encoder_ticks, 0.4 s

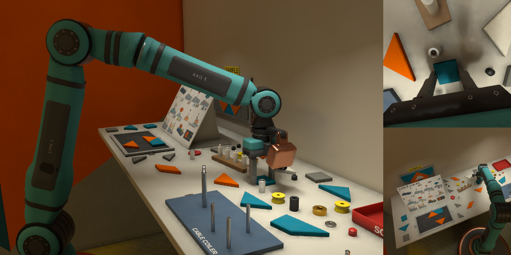R joints 42 9 104 0 66 67, 550 -449 17, 0 0 -100, 94 -33 0, 51. Camera -245 -1051 389, 64 74 -22, 75 -66 -3
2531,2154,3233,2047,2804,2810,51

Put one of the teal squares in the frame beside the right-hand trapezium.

2518,2122,3203,2049,2862,2823,45
